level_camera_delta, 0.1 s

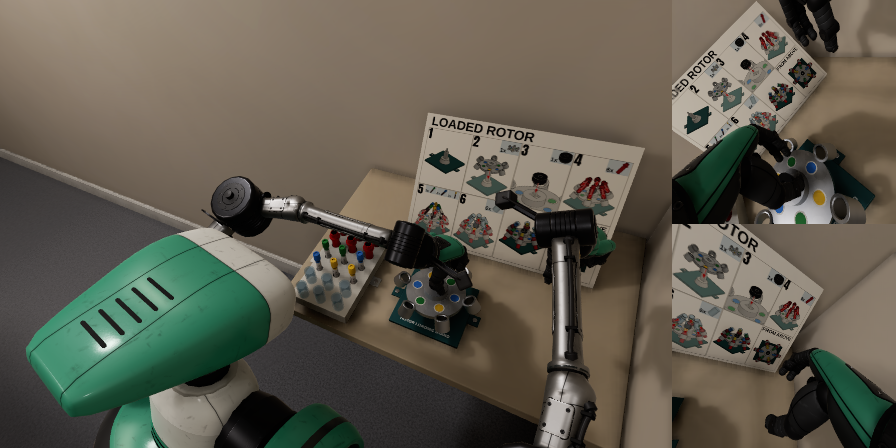R 321 660 462, 0 100 0, 76 0 65, 59, tips 15 10 124, 24 83 126, 6 84 125, -10 40 66, -21 39 59. L 130 739 504, 1 100 -1, -73 0 -69, 36, tips 23 -22 125, 24 -73 125, 6 -73 125, -10 -40 66, -22 -39 59. Base. Camera 806, -9 73 67, 99 12 0

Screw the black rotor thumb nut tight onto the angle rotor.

R500500500500500500501t500500500i500500500m500500500r500500500l500500500 L488501510500495500506t493506500i500500500m500501500r500499499l500500500 B500500500
